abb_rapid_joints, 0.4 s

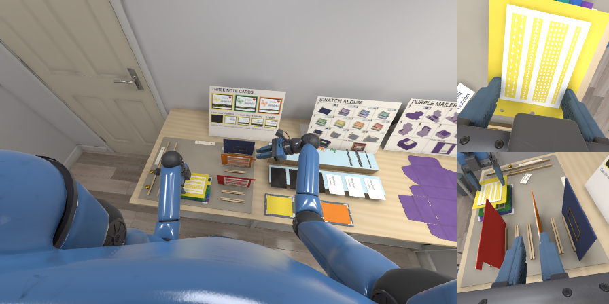R joints 1 20 82 57 -100 98, 544 -43 183, -5 82 -57, 100 5 -2, 22. L joints 14 -8 113 0 -105 -100, 376 290 72, 0 -1 -100, -100 -7 0, 87. Torso joints 748. Base. Head 11 57. Camera 99 14 860, 53 11 -84, 20 -98 0
T_ROB_R: MoveAbsJ [1.4,19.6,81.8,56.7,-100.4,98.0], vmax, fine, tool0;
T_ROB_R: g_MoveTo 22.2;
T_ROB_L: MoveAbsJ [14.3,-7.7,113.1,0.4,-105.3,-100.3], vmax, fine, tool0;
T_ROB_L: g_MoveTo 86.8;
Set_torso [747.6];
Set_base [0.0,0.0,0.0];
Set_head [11.4,57.2];

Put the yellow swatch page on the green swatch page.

T_ROB_R: MoveAbsJ [2.1,19.4,76.8,55.2,-97.6,89.6], vmax, fine, tool0;
T_ROB_L: g_MoveTo 69.5;
Set_base [0.0,-0.1,0.0];
Set_head [11.3,57.3];
